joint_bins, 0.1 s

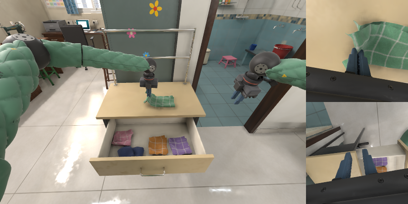R joints 95 77 -91 124 -96 84 -44, 644 -421 972, 20 1 -98, -98 -3 -20, 25. L joints 101 24 -113 90 99 -73 57, 835 27 863, 0 3 -100, -10 -99 -3, 2. Torso joints 596. Base. Head 0 39. Camera 148 -4 1365, 77 0 -64, 0 -100 0

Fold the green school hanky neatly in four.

128 128 128 128 128 128 128 57 129 127 128 128 127 127 130 0 128 128 128 128 128 128
